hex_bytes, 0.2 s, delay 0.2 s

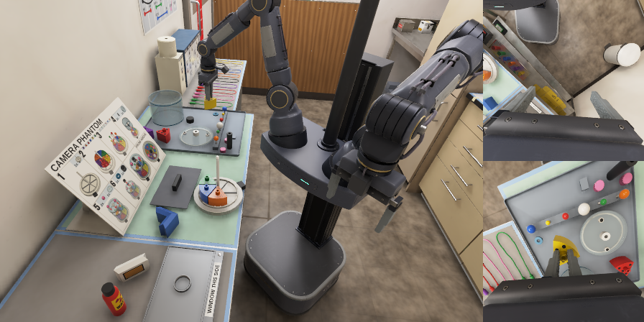R -131 601 1212, 0 100 0, -34 0 -94, 15. L 262 450 399, 0 100 0, 64 0 -77, 110. Base. Camera 758, 2 63 77, 100 -4 0

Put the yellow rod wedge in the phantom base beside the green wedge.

8A5AD07958057FB495FFF7FE804802800800800000800800800
